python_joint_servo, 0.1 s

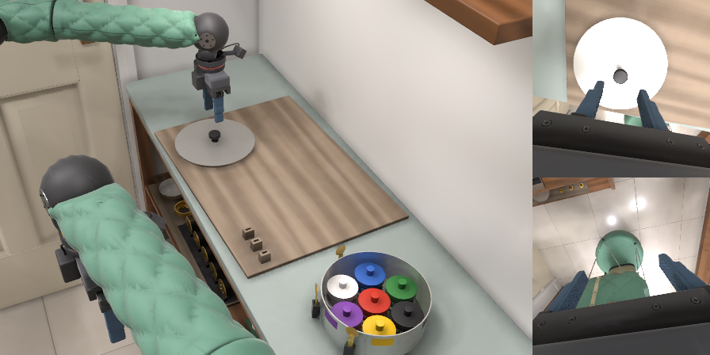R joints 130 45 -87 144 -48 86 -82, 348 -98 261, 0 0 -100, 0 -100 0, 110. L joints 123 64 -122 98 104 -86 30, 764 498 110, 0 -1 -100, 0 -100 1, 52. Torso joints 467. Base. Camera 283 -724 975, 35 69 -63, 89 -45 1
right.servo_j([2.273, 0.788, -1.514, 2.507, -0.835, 1.501, -1.434])
right.gripper.move(0.110)
left.servo_j([2.145, 1.111, -2.125, 1.707, 1.810, -1.504, 0.525])
left.gripper.move(0.052)
torso.move(0.467)
base.move(0.000, 0.000, 0.000)

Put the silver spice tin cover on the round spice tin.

right.servo_j([2.272, 0.789, -1.515, 2.509, -0.837, 1.500, -1.434])
left.servo_j([2.117, 1.120, -2.107, 1.712, 1.789, -1.500, 0.527])
torso.move(0.468)
